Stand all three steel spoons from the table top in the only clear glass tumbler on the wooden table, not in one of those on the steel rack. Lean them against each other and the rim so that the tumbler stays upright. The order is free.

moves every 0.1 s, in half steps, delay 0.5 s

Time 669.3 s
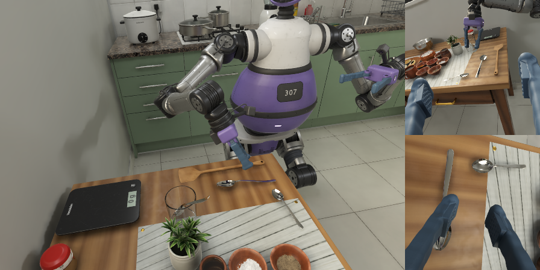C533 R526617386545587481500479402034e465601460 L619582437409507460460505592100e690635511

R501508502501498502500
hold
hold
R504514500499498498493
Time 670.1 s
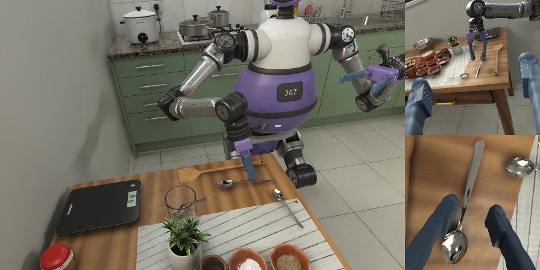C533 R530631391525596486510483402034e468603458 L619582437409507460460505592100e690635512

R501520502
R500510500
R500506500
hold
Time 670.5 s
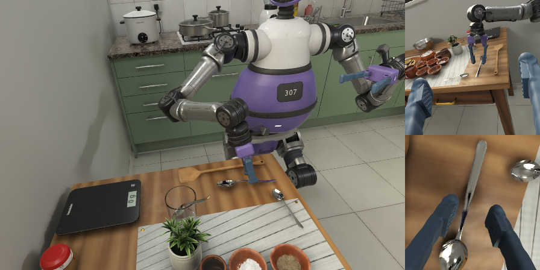C533 R531637391526596486511483402029e469605459 L619582437409507460460505592100e690635511

hold
R500506500500500500473
hold
hold
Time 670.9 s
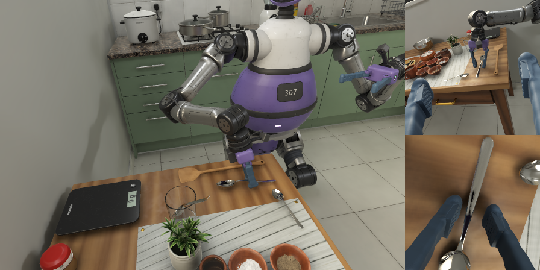C533 R531640391526595486511482402027e469606460 L619582437409507460460505592100e690635512

hold
hold
hold
hold
hold
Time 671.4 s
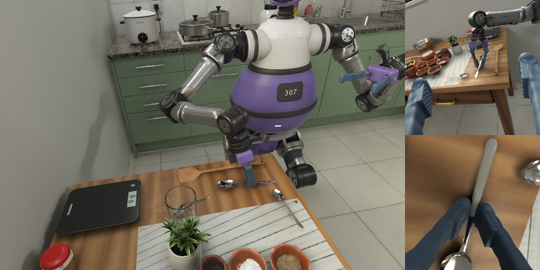C533 R531641391526596486511483402007e469606460 L619582437409507460460505592100e690635512

R497476495498502494500
R491448489497506488500
R482426483497510481500e484486505
R473416477495514473500e480486510
R466412469494516468500
R460408464496516467500
R455408460496516464500
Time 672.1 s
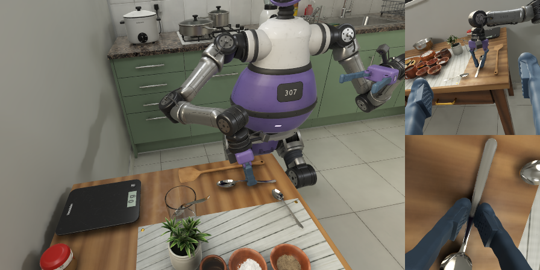C533 R531637390529594485509481402007e467604460 L619582436409507460460505592100e690635511

R452412457496514464500
R446418456497514466500
R444422453497514466500
R444432453496514464500
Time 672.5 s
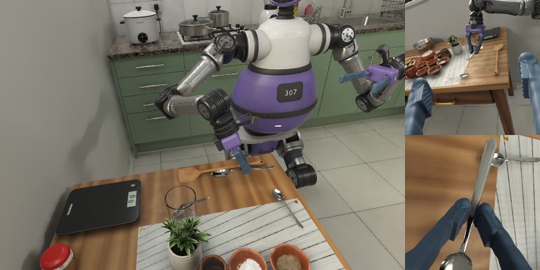C533 R524619384546586477494477403007e463601462 L619582437409507460460505592100e690635511

R446444452498512463500
R447456453499512465500
R448466455499512465500
R453478459499510465500
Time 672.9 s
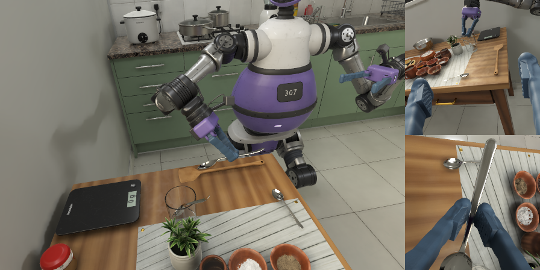C533 R513599375564570470478480405007e462597460 L619582437409507460460505592100e690635511

R458490463499510465500
R464500469499508465500
R467510474500506467500
R477522479500506474500
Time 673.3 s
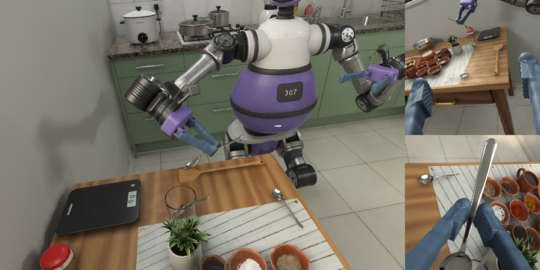C533 R501587364578550463464487408007e465594456 L619582437409507460460505592100e690635511

R486528485499504484500
R494520494500502493500
hold
R498500501500500500500
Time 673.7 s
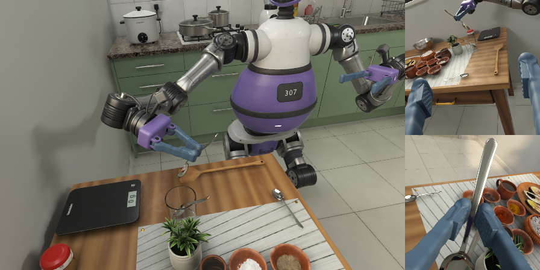C533 R491586357587527458457498410007e469593452 L619582437409507460460505592100e690635511

hold
hold
R498514501
R497530502
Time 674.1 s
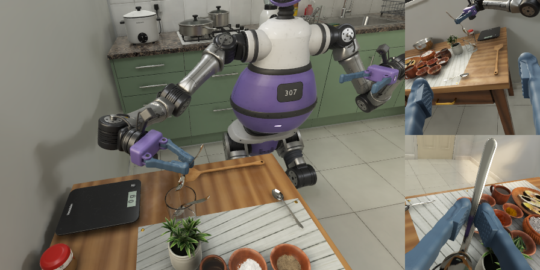C533 R489590354588517456455502411007e470595451 L619582437409507460460505592100e690635511

R494544502
R492554503
R492560505
R493560504
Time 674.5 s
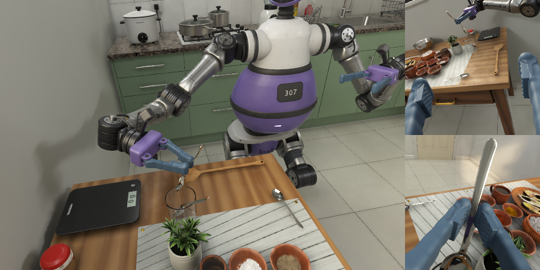C533 R489590354588517456455502411007e470595451 L619582437409507460460505592100e690635511

R495550503
R495538503
R497526502
R498516501
